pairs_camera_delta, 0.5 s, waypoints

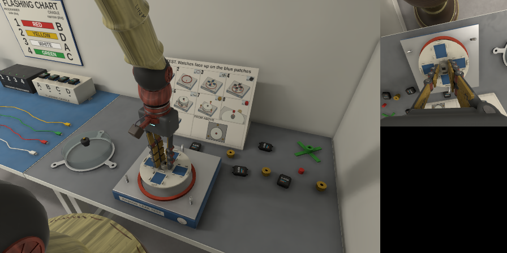R -75 100 677, 2 79 61, -86 -29 41, 25. Base. Camera 1393, -3 -79 -61

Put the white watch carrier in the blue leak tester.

position x=+0 y=-1 z=+3 grip=-25 | base forward=+0 left=+0 turn_left=+0.0
